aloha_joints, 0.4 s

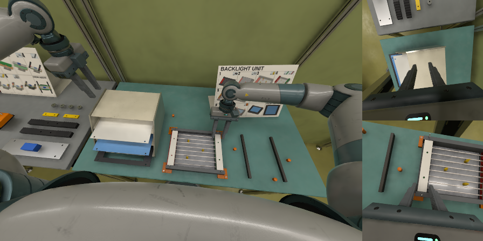R joints 77 38 -99 112 -85 84 -107, 429 -165 36, -37 0 -93, 0 100 0, 43. L joints 85 72 -70 120 96 -104 -42, 474 420 266, 0 0 -100, 100 1 0, 40. Torso joints 776. Base. Head 6 57. Camera 124 8 638, 54 5 -84, 10 -100 0
[1.487, 1.264, -1.215, 2.095, 1.684, -1.824, -0.724, 0.31, 1.340, 0.663, -1.730, 1.959, -1.487, 1.465, -1.861, 0.33, 0.776, 0.000, 0.000, 0.000, 0.099, 0.999]

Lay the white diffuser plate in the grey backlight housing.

[1.487, 1.265, -1.215, 2.096, 1.684, -1.824, -0.724, 0.31, 1.363, 0.668, -1.717, 1.977, -1.461, 1.484, -1.849, 0.29, 0.777, 0.000, 0.000, 0.000, 0.097, 0.997]
